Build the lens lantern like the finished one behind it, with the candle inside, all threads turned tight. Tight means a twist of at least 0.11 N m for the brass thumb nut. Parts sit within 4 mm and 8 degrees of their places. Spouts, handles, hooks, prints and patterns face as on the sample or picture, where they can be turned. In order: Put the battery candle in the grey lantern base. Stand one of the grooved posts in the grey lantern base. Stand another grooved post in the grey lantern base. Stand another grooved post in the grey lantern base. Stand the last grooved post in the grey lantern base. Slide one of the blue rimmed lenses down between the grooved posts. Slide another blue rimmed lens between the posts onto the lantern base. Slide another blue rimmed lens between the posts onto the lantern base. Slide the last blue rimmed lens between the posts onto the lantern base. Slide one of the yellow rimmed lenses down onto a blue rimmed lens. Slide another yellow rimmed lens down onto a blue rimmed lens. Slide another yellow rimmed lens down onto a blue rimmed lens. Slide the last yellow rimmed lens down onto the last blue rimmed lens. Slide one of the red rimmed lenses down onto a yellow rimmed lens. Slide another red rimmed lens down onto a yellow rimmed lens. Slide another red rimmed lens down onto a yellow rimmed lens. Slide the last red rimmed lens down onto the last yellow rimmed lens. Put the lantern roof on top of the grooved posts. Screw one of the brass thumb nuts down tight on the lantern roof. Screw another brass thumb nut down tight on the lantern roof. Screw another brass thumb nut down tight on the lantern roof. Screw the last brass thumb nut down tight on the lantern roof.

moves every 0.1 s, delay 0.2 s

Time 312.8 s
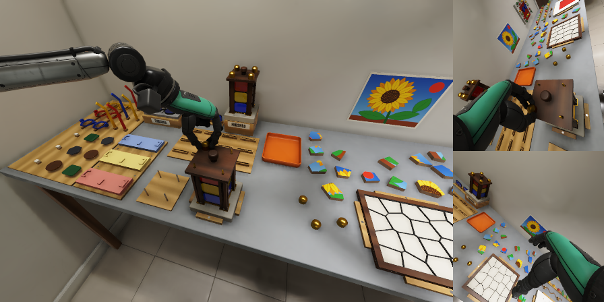C543 R602514296500600500513500599096t515488623i521606624m504606625r487607622l472604602e628526220 L484573329500600499403500476013t517467623i524439625m506440625r490457556l478458551e393525277 E509533

L501499499500526500500t497480493
Lt496479492i498513495
L500499499501503500500
Lt496478491
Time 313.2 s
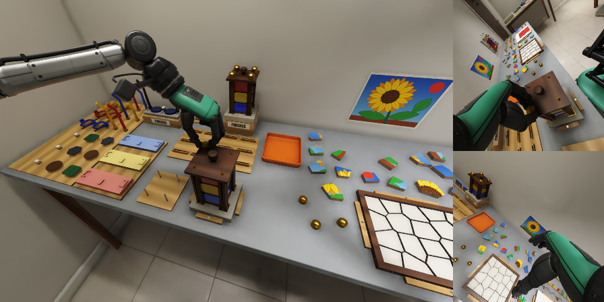C543 R602514296500600500513500599096t515488623i521606624m504606625r487607622l472604602e628526220 L485572329501600499401501515013t518467624i523438625m505441624r490457556l478458551e398528282 E509533

Lt496477491i499514495m501508497
Lt497485495i499509497m500505498
Lt499496499i499502499m500501499
Lt500501500i499499500m499500500
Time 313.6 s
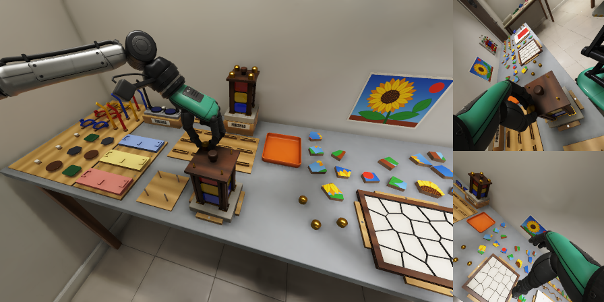C543 R602514296500600500513500599096t515488623i521606624m504606625r487607622l472604602e628526220 L485572330501600500401501515013t518468624i524439625m506441624r490457556l478458551e398528282 E509533

Lt500501500i500498500m500499500
L500499499t500502500i500498500m500498500
Li500498500
Lm500498500
hold
